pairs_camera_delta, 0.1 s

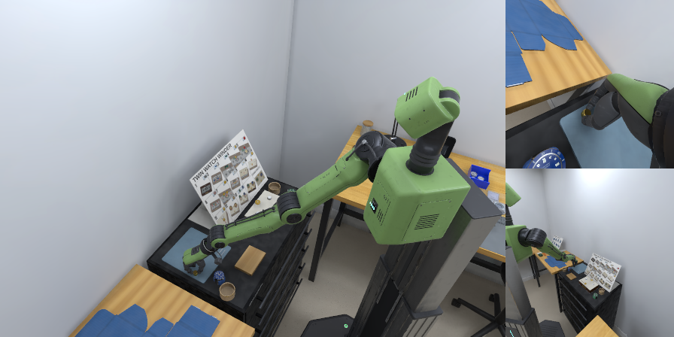R -228 405 1426, -1 75 66, -100 2 -4, 5, tips 15 31 124, 16 58 125, 6 44 70, -10 40 62. Base. Camera 2147, 2 -76 -66

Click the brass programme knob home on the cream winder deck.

position x=+0 y=+0 z=+0 grip=-5 thumb thumb_x=+1 thumb_y=+16 thumb_z=-5 index index_x=+2 index_y=-14 index_z=-5 middle middle_x=+0 middle_y=+0 middle_z=-3 ring ring_x=+0 ring_y=+0 ring_z=-3 | base forward=+0 left=+0 turn_left=+0.0
